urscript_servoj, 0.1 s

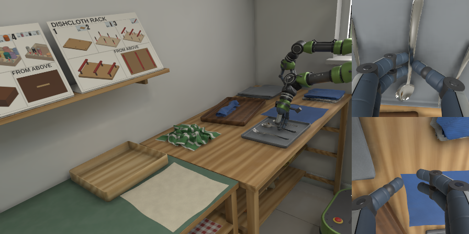R joints -6 11 81 -5 -53 -173, 594 -178 129, -2 -1 -100, -100 0 2, 20, tips 0 -19 146, 12 18 146, -12 18 146. L joints -2 -8 83 -42 -76 -72, 420 281 25, 14 1 -99, -3 100 0, 4, tips 0 11 145, 12 -11 146, -12 -10 147. Torso joints 804. Base. Camera -188 1542 635, 70 -63 -35, -70 -71 -12
servoj([-0.0998, 0.1844, 1.4122, -0.0877, -0.9249, -3.0146]) # right
rq_move(215) # right
set_thumb([0.000, -0.019, 0.146]) # right
set_index([0.012, 0.018, 0.146]) # right
set_middle([-0.012, 0.018, 0.146]) # right
servoj([-0.0389, -0.1327, 1.4516, -0.7358, -1.3187, -1.2589]) # left
rq_move(247) # left
set_thumb([0.000, 0.011, 0.145]) # left
set_index([0.012, -0.011, 0.146]) # left
set_middle([-0.012, -0.010, 0.147]) # left
set_torso([0.804])
set_base([0.000, 0.000, 0.0000])

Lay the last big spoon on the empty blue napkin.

rq_move(214) # right
set_thumb([0.000, -0.019, 0.145]) # right
set_index([0.012, 0.018, 0.147]) # right
set_middle([-0.012, 0.018, 0.147]) # right
servoj([-0.0385, -0.1371, 1.4752, -0.7329, -1.3319, -1.2713]) # left
rq_move(255) # left
set_thumb([0.000, 0.007, 0.144]) # left
set_index([0.012, -0.008, 0.145]) # left
set_middle([-0.012, -0.006, 0.145]) # left
